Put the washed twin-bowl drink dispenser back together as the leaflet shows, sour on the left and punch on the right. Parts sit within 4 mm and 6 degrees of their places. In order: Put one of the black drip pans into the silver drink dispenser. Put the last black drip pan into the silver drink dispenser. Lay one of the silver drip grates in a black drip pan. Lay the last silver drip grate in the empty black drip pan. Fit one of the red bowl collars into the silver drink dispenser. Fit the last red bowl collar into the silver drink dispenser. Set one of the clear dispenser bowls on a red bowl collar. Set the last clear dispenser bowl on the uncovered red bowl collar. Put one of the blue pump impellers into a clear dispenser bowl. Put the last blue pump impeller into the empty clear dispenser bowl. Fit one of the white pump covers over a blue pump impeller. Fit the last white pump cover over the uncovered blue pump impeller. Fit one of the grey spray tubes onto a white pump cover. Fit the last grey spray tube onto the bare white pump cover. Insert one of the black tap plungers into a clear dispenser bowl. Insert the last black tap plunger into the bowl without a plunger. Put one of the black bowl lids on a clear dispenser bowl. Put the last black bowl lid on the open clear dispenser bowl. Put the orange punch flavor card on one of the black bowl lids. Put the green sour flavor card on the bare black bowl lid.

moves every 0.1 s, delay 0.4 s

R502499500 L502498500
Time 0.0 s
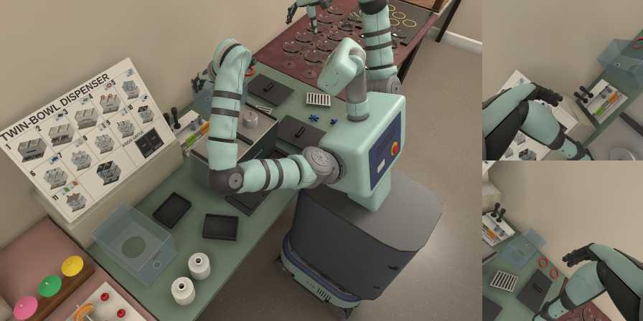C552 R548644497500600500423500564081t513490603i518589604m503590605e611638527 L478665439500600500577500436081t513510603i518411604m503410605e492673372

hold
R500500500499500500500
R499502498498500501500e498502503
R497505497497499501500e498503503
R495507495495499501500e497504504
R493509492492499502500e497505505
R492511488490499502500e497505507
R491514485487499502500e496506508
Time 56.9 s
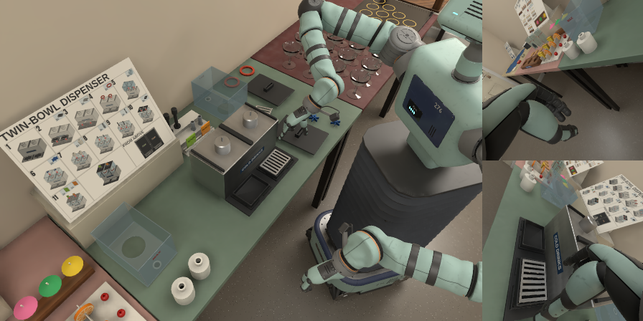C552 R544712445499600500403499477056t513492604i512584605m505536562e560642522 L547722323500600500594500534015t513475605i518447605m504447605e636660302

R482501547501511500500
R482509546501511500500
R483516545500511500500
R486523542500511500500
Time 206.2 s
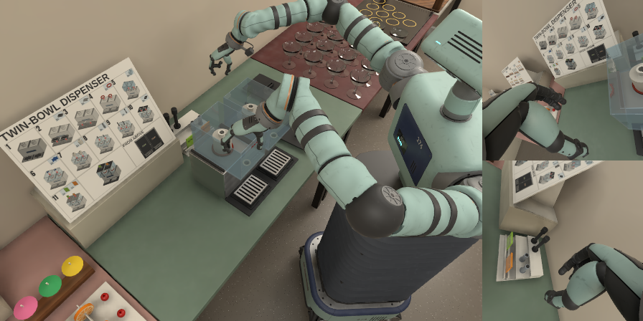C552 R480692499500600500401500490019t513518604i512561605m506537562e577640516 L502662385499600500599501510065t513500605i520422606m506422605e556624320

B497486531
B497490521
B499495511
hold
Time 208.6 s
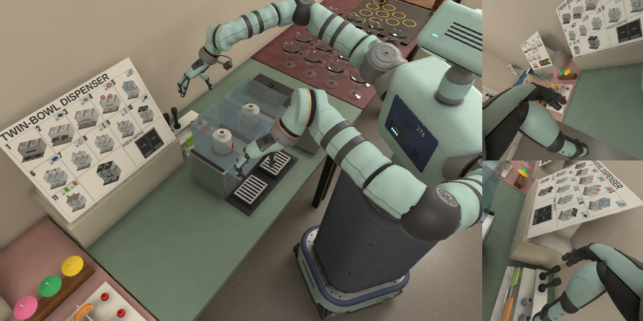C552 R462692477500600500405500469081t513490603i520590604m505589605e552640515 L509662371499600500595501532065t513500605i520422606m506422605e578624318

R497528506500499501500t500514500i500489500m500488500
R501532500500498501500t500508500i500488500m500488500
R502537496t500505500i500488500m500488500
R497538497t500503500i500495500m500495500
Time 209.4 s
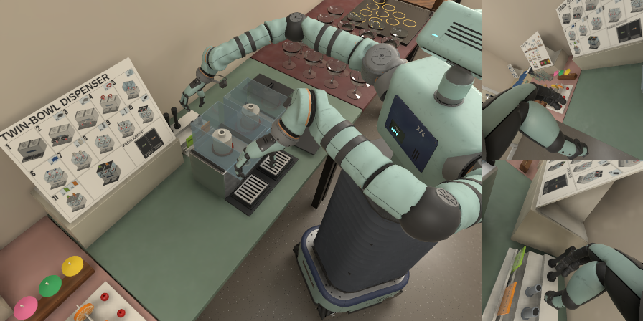C552 R457719483500600500406500465032t513517604i520561606m505562606e547653512 L509662371499600500595501532065t513500605i520422606m506422605e578624318

Ri500501500m500501500
Ri501502500
Ri500501500
hold
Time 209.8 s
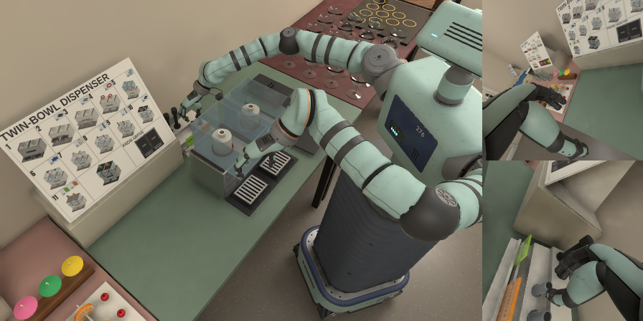C552 R454731483500600500406500465022t513522604i520557605m505557605e544663507 L509662371499600500595501532065t513500605i520422606m506422605e578624318

R502503499
R502508499e497504494
R502512499
R502513499
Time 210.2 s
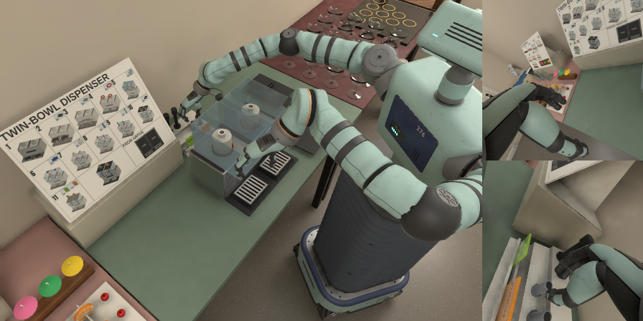C552 R454731484500600500406500465026t513520604i520559605m505559605e543664507 L509662371499600500595501532065t513500605i520422606m506422605e578624318

R502511500
R502507499
R502503499
hold
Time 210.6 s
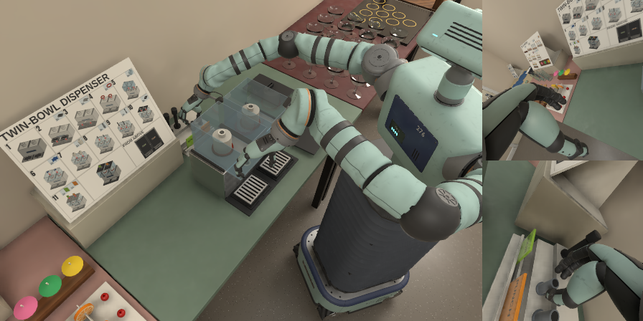C552 R454736484500600500406500465026t513520604i520559605m505559605e543665505 L509662371499600500595501532065t513500605i520422606m506422605e578624318

hold
Rt500503500i500497500m500497500
Rt500505500i500495500m500495500
R501498499t500505500i500495500
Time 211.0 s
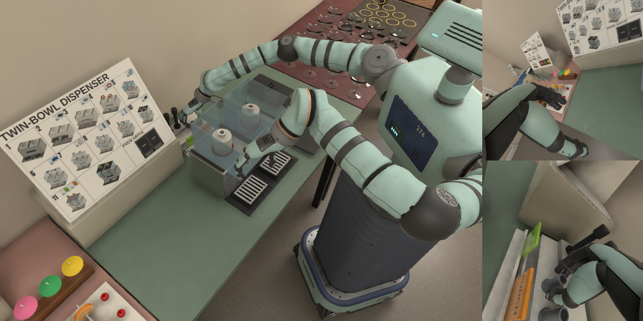C552 R454739484500600500406500465026t513520604i520559605m505559605e543668504 L509662371499600500595501532065t513500605i520422606m506422605e578624318

Rt500504500i500495500m500495500
Rt500504500i500495500m500495500
Rt500504500i500495500m500495500
Rt500504500i500495500m500495500
Rt500502499i500499499m500499499
Rt500507498i499498499m500498499
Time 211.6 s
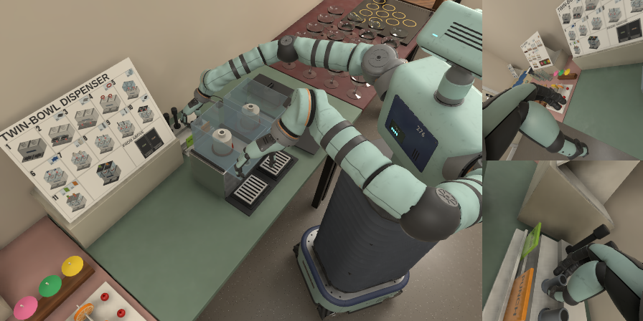C552 R453739483500600500406500465016t513525604i520553605m505553605e542668504 L509662371499600500595501532065t513500605i520422606m506422605e578624318

Rt501512496i499496498m500496498
Rt501513496i499494498m500495498
Ri499493498m500494497
hold
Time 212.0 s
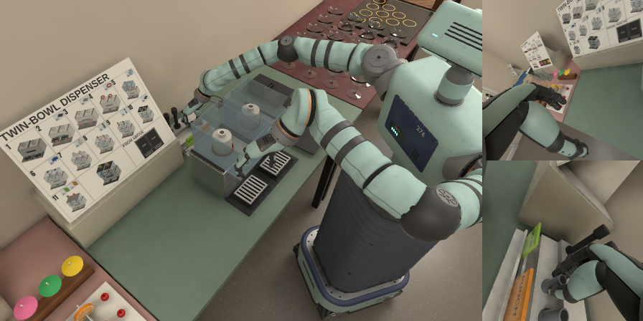C552 R454739483500600500406500465011t513526605i520549606m505550606e542668504 L509662371499600500595501532065t513500605i520422606m506422605e578624318

Rm499494497
hold
hold
hold
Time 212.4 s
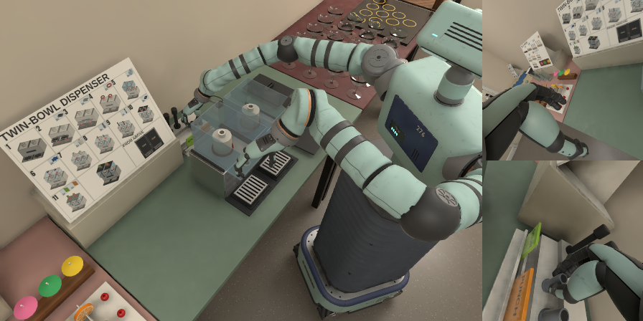C552 R453739483500600500406500465009t513528604i520550605m506550605e542668504 L509662371499600500595501532065t513500605i520422606m506422605e578624318

hold
hold
hold
R502497500
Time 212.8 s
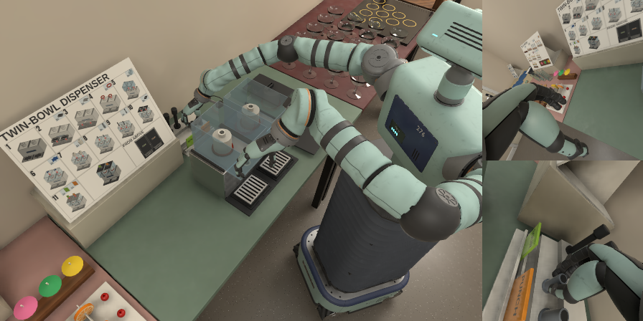C552 R453739483500600500406500465009t513528604i520549605m505549605e542668504 L509662371499600500595501532065t513500605i520422606m506422605e578624318

R502490500
R502483499
R504478500
R506473501
R508464503500501500500
R510456504500502500500
R513451503500504500500
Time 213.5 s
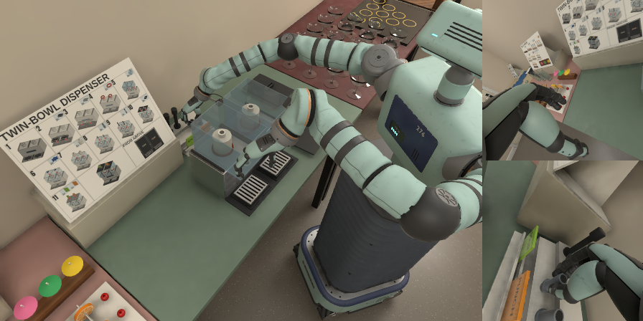C552 R454736484500600500406500465009t513528604i520549605m505549605e543666505 L509662371499600500595501532065t513500605i520422606m506422605e578624318

R514449499500505500500e510469511
R514449493500506500500e511469508
R514450488500507500500
R513453480500507499500
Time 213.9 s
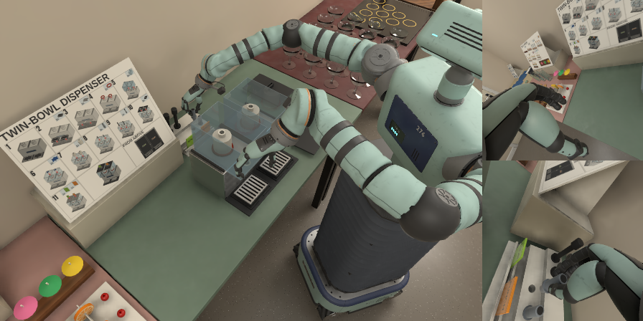C552 R456722485500600500406500467009t513528604i520549605m505549605e546656511 L509662371499600500595501532065t513500605i520422606m506422605e578624318

R513456473500507499500
R513459469500508500500
R512462467500508500500
R512462465500508500500
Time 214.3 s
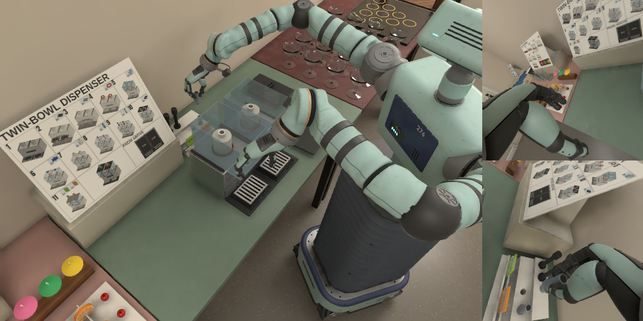C552 R462700483499600500403499476009t513528604i520549605m505549605e552643516 L509662371499600500595501532065t513500605i520422606m506422605e578624318

R513463464500508500500
R513465463500508500500
R513468463500507499500
R512476466500506500500e491484478
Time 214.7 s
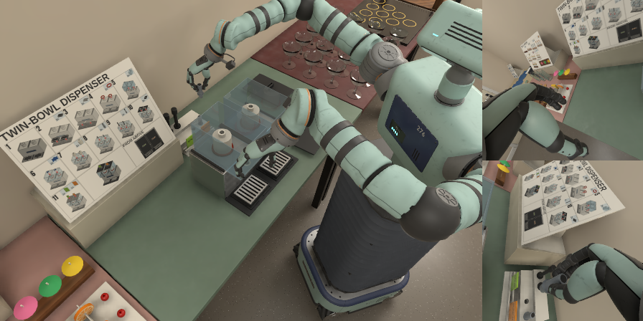C552 R467682470499600500401499487009t513528604i520549605m505549605e553635514 L509662371499600500595501532065t513500605i520422606m506422605e578624318

R512486469500505500500
R513496470500505500500
R515505469500504500500
R517512469500504500500
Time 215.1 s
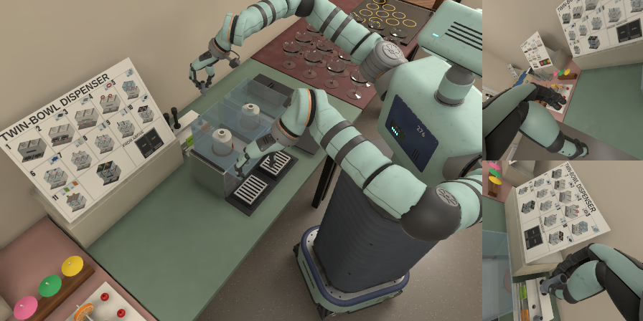C552 R472667454500600500400500499009t513528604i520549605m505549605e549628507 L509662371499600500595501532065t513500605i520422606m506422605e578624318

R518517472500504500500
R517522479500504500500
R515525486500503500500
R512522492500502500500
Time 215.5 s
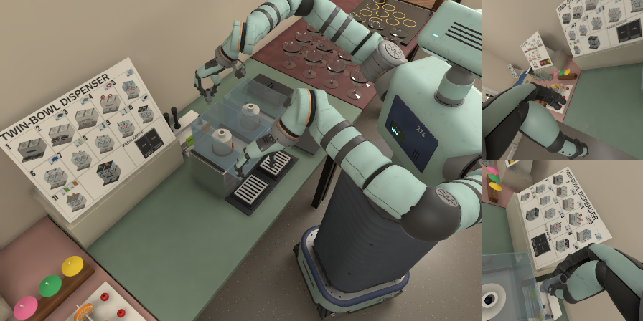C552 R477666441499600501400499507009t513528604i520549605m505549605e546624499 L509662371499600500595501532065t513500605i520422606m506422605e578624319

R508516497
R505509499
Rt500512496m500495498
hold
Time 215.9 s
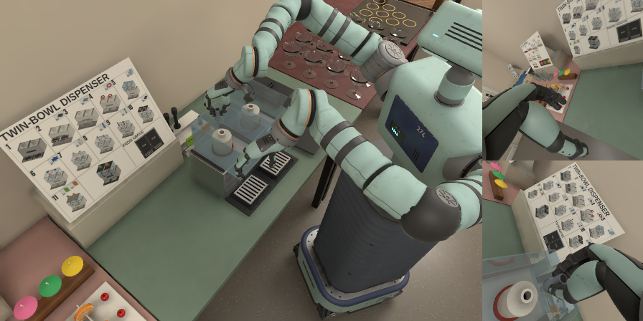C552 R484676431499600501401499513009t513528604i520549605m505549605e543625494 L509662370499600500595501532065t513500605i520422606m506422605e578624319

hold
R501498500499500500500
R500499501497500502500
R500500501
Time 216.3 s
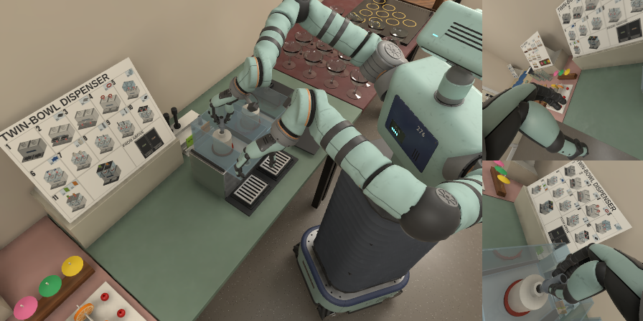C552 R486681430499600501401499513009t513528604i520549605m505549605e543626494 L509662371499600500595501532065t513500605i520422606m506422605e578624318

R501502501
R501504500
R502504499
R502503499
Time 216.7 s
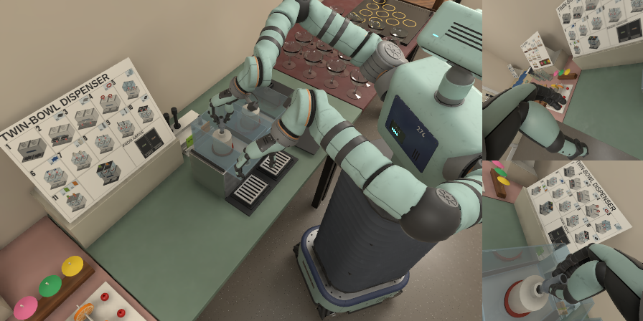C552 R486681430498600499401498513009t512528604i520549605m505550605e543626495 L509662370499600500595501532065t513500605i520422606m506422605e578624318

R501503500
R501504500
R502504500
R502504500
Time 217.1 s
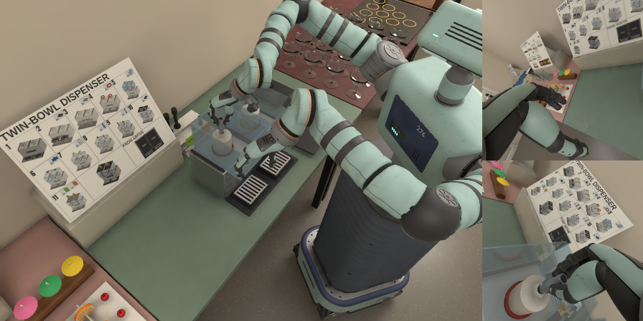C552 R486683430498600498401498513009t512528604i520549605m505550605e543627495 L509662371499600500595501532065t513500605i520422606m506422605e578624318

R501504500
R501502499
hold
hold
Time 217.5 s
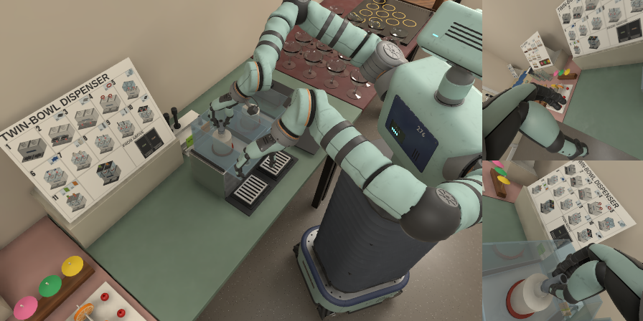C552 R486685430498600498401498513009t512528604i520549605m505550605e542628495 L509662371499600500595501532065t513500605i520422606m506422605e578624318

Rt501509497i499495498m500496498
Rt500503499i500498499m500499499
Rt500499500i500501500m500501500
Rt500499500i500502500m500501500
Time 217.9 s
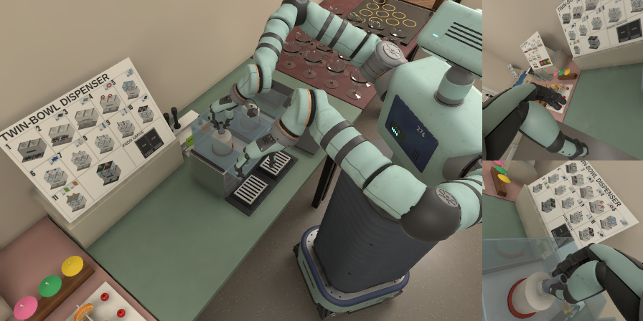C552 R485687430498600498401498513009t512528604i520549605m505550605e542629495 L509662371499600500595501532065t513500605i520422606m506422605e578624318

Rt500498500i500502500m500502500
Rt500498500i500502500m500502500
Rt500495500i500506500m500505500
Rt500496500
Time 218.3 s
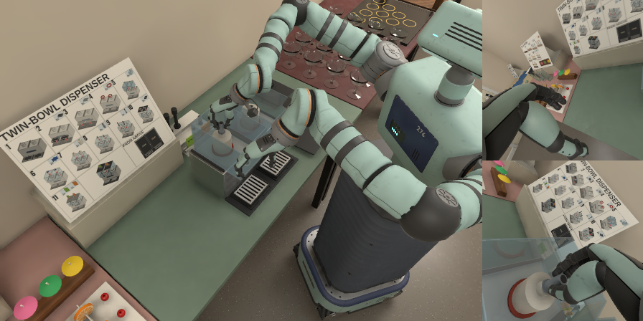C552 R486687430498600498401498513011t512527604i520550605m505551605e542629495 L509662371499600500595501532065t513500605i520422606m506422605e578624318

hold
Rm500502500
Rm500501500
hold
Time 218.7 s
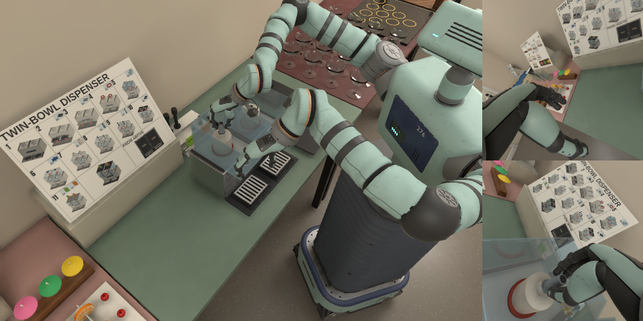C552 R486687430498600498401498513019t512523604i520555605m505555605e542629495 L509662371499600500595501532065t513500605i520422606m506422605e578624318

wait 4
R501497500
R502491500
R502484500
R501480502
R500478505
R496479512
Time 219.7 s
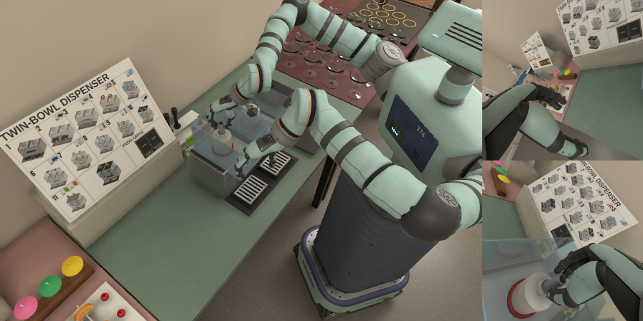C552 R485686430498600498401498513023t512522604i520557605m505557605e542629495 L509662371499600500595501532065t513500605i520422606m506422605e578624318

R490482520500499500500
R484487530500498500500e507501513
R479492537500498500500e508504516
R476497542500497500500e507509517
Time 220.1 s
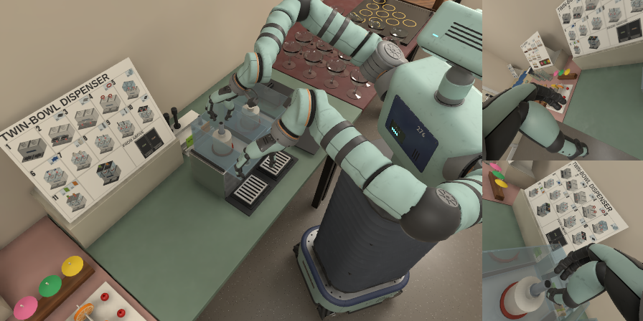C552 R485678432498600498401498513023t512522604i520557605m505557605e544626496 L509662371499600500595501532065t513500605i520422606m506422605e578624318

R475503545500497500500e506511516
R476508545501497500500
R478512544501496500500
R481519542500496501500
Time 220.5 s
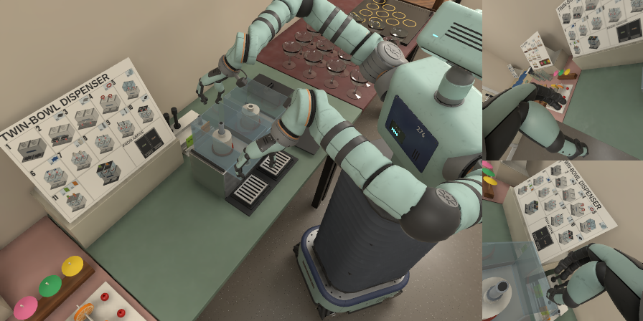C552 R477674446498600498401498510023t512522604i520557605m505557605e547626503 L509662371499600500595501532065t513500605i520422606m506422605e578624318

R483525540500496501500
R487532536501496500500
R490538531501496500500
R494542525501496500500
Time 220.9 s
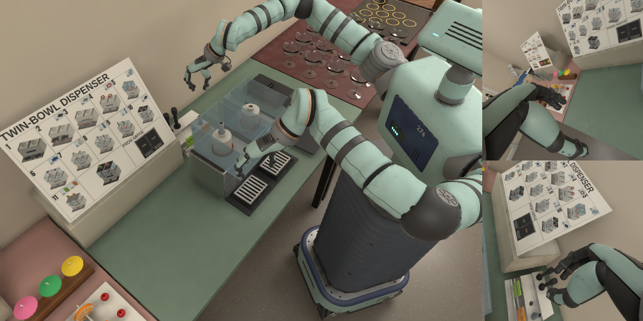C552 R466679467499600498400499505023t512522604i520557605m505557605e550632510 L509662371499600500595501532065t513500605i520422606m506422605e578624318

R497546520501496500500
R500548516500497501500e495518499
R503548513500497501500
R504546509501497500500
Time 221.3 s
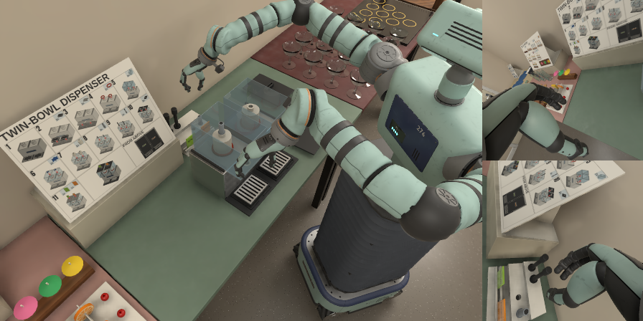C552 R459695482500600499400500499023t512522604i520557605m505557605e551639513 L509662371499600500595501532065t513500605i520422606m506422605e578624318

R504543507501498500500
R504532504500498500500
R504521502
R503509500
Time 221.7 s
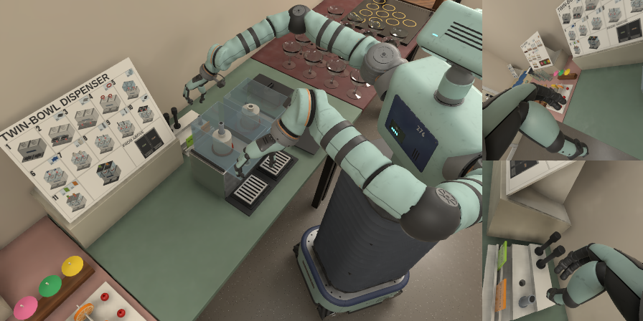C552 R459717489500600499400500493023t512522604i520557605m505557605e549647514 L509662371499600500595501532065t513500605i520422606m506422605e578624318

R503501500
hold
hold
R501502498t501498500i500501500m500502500
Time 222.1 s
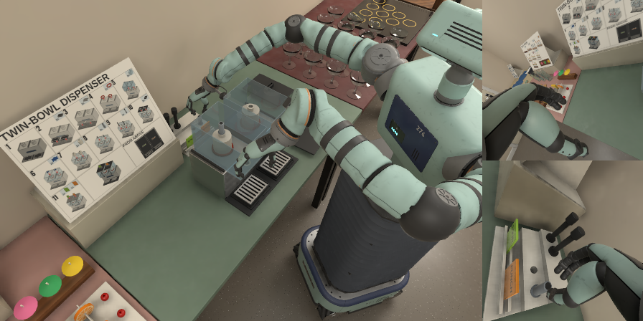C552 R460731491500600499400500491023t512522604i520557605m505557605e548655513 L509662371499600500595501532065t513500605i520422606m506422605e578624318

R500508498501500501500
R501512499m500501500
R502513499
R502511499
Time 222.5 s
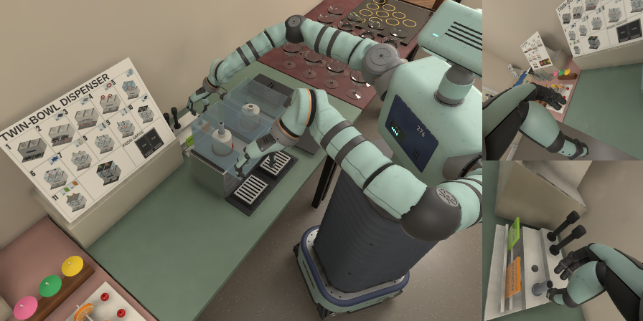C552 R460731491500600499400500491023t512522604i520557605m505557605e548656513 L509662371499600500595501532065t513500605i520422606m506422605e578624318

R501508499
hold
R502499499
hold
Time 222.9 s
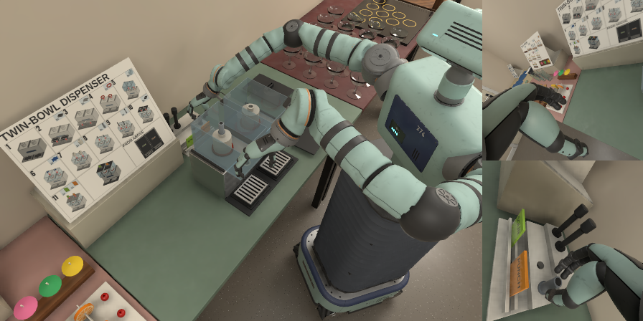C552 R460737491499600500400499491026t513520604i520558605m505559605e547659512 L509662371499600500595501532065t513500605i520422606m506422605e578624318

hold
R502498500t500503500i500497500m500497500
R502499500t500505500i500495500m500495500
Ri500495500m500495500
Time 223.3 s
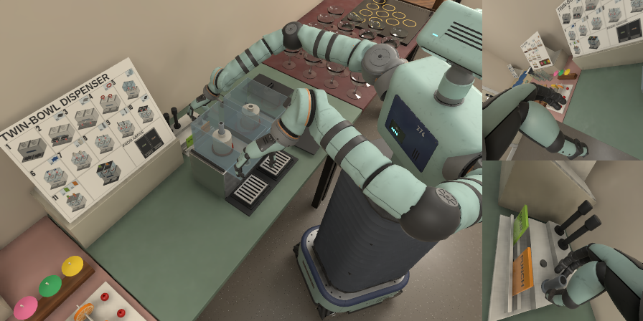C552 R460739491499600500400499491026t513520604i520558605m505559605e546660511 L509662371499600500595501532065t513500605i520422606m506422605e578624318

Rt500504500i500495500m500495500
Rt500504500i500495500m500495500
Rt500504500i500495500m500495500
Rt500504500i500494500m500495500
Rt499500500i500499500m500499500
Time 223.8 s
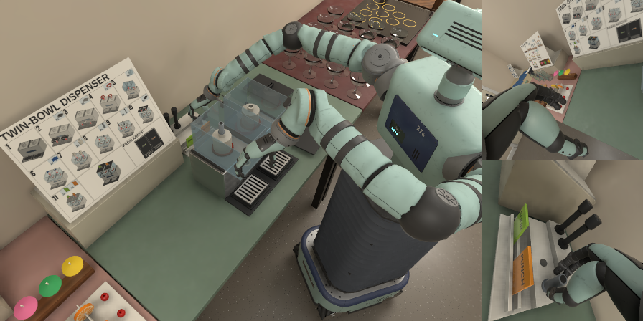C552 R460740491499600500400499491018t513524604i520554605m505554605e546661511 L509662371499600500595501532065t513500605i520422606m506422605e578624318

Rt500505499i499498499m500498499
Rt501511497i498496498m500497498
Rt502514495i498494497m500495497
R502496499t501512496i499494498
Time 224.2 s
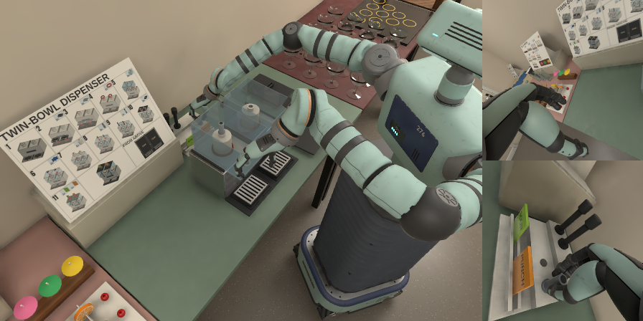C552 R460739491499600500400499491011t513526605i521549606m505549606e546660511 L509662371499600500595501532065t513500605i520422606m506422605e578624318

R502490499t501512496i499492498m499494498
R502482499
R501476499
R499471499
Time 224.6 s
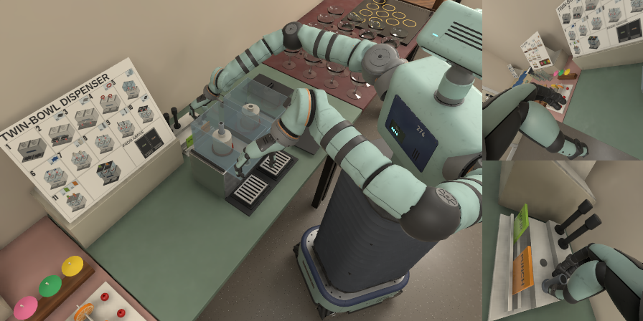C552 R460740491499600500400499491009t513528604i520549605m505549605e546661511 L509662371499600500595501532065t513500605i520422606m506422605e578624318

R497463498500502500500
R497453497500504500500e501478500
R501448495500506499500e503473500
R505445493500507499500
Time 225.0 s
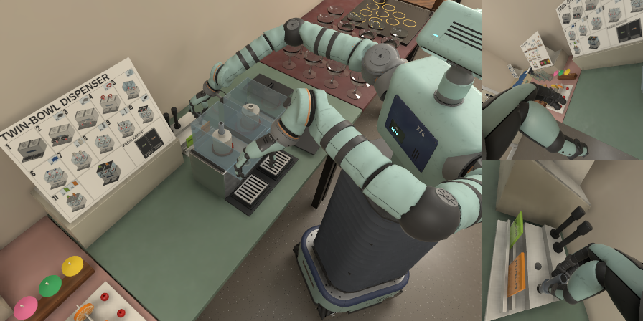C552 R460733492499600500400499491008t513528604i520549606m505549605e548657513 L509662371499600500595501532065t513500605i520422606m506422605e578624318

R511446490500508500500
R517449487500508500500
R523453484500508500500
R528456482500509500500
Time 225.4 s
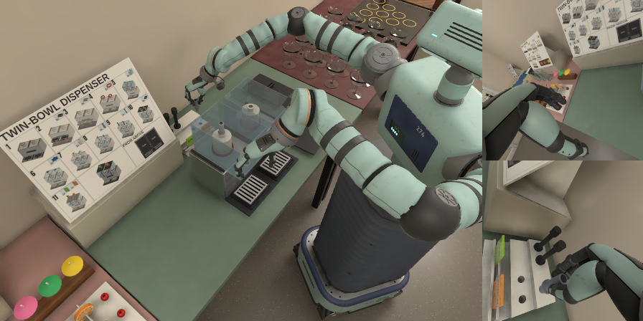C552 R459715490500600500400500497008t513528604i520548606m505549605e549647514 L509662371499600500595501532065t513500605i520422606m506422605e578624318

R531457481500509499500
R532458480500509499500
R533460479500508499500
R533461479500508499500
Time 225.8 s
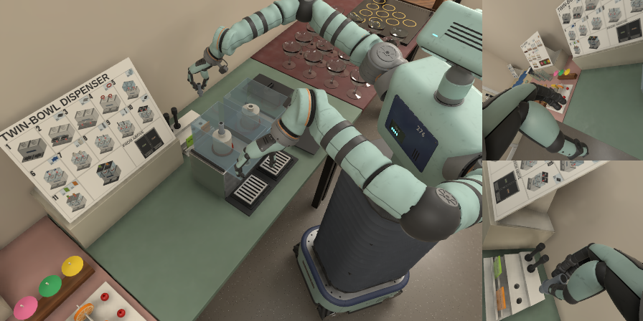C552 R465693485499600500400499509008t513528604i520548606m505549605e555637517 L509662371499600500595501532065t513500605i520422606m506422605e578624318

R532466480500508499500
R530474482500506499500
R528486483500505499500
R527497484500504499500
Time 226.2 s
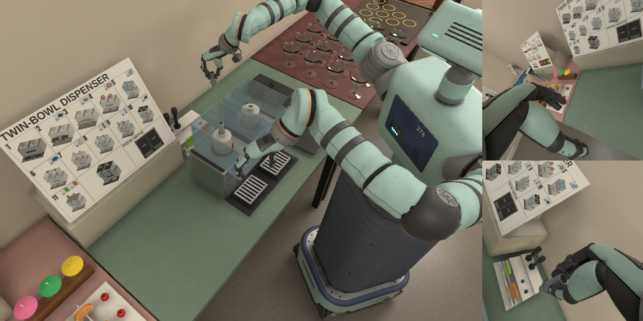C552 R479675477499600500403499522008t513528604i520548606m505549605e561630520 L509662371499600500595501532065t513500605i520422606m506422605e578624318

R530509483500504499500
R532518481500505499500
R529524483500504499500e496498496
R523527487500502499500e496499496
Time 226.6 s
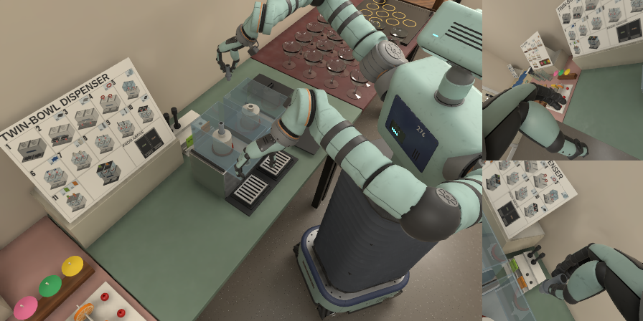C552 R492664469499600500405499532008t513528604i520548606m505549605e563626519 L509662371499600500595501532065t513500605i520422606m506422605e578624318

R516524492
R509519496
R505510498
hold
